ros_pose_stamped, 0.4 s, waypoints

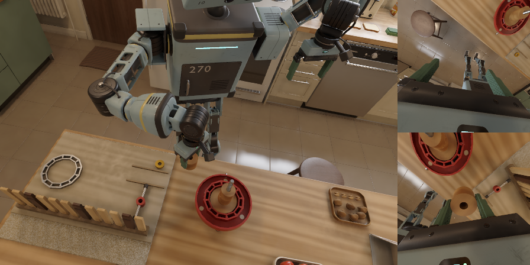R 491 -161 267, -1 0 -100, 61 -79 -1, 53. L 352 251 495, 0 0 -100, 0 -100 0, 110. Base. Camera 909 -281 986, -58 19 -79, 20 98 9
right_pose: {position: {x: 0.4907, y: -0.1610, z: 0.2666}, orientation: {x: -0.946, y: -0.323, z: 0.003, w: 0.004}}
right_gripper: {position: 0.0528}
left_pose: {position: {x: 0.3518, y: 0.2506, z: 0.4949}, orientation: {x: -1.000, y: -0.001, z: 0.000, w: 0.001}}
left_gripper: {position: 0.1100}
base: {forward: 0.0000, left: 0.0000, turn_left: 0.000}

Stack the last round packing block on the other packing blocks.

right_pose: {position: {x: 0.5760, y: -0.0375, z: 0.2889}, orientation: {x: -0.944, y: -0.330, z: -0.002, w: 0.000}}
right_gripper: {position: 0.0430}
left_pose: {position: {x: 0.3518, y: 0.2507, z: 0.4948}, orientation: {x: -1.000, y: -0.001, z: 0.000, w: 0.000}}
